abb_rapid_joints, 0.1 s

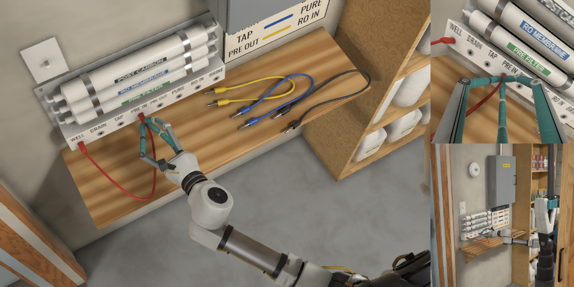R joints 8 1 -34 92 -54 -32 146, 694 3 877, 98 11 -18, 12 -99 5, 4, tips 0 -10 198, 7 5 198, -6 4 198. Torso joints 354. Base. Camera 61 162 2092, 37 -21 -90, -49 -87 0
MoveAbsJ [8.4,1.1,-33.6,91.9,-54.4,-32.3,146.4], vmax, fine, tool0;
g_MoveTo 4.0;
Set_thumb [0.0,-9.9,198.2];
Set_index [6.5,4.6,198.0];
Set_middle [-6.1,3.9,197.9];
Set_torso [354.4];
Set_base [0.0,0.0,0.0];

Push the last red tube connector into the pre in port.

MoveAbsJ [10.0,0.8,-33.4,90.1,-53.9,-31.9,146.6], vmax, fine, tool0;
g_MoveTo 14.9;
Set_thumb [0.0,6.4,192.4];
Set_index [-14.9,-8.4,188.6];
Set_middle [14.4,-8.6,188.5];
Set_base [0.2,0.1,0.0];
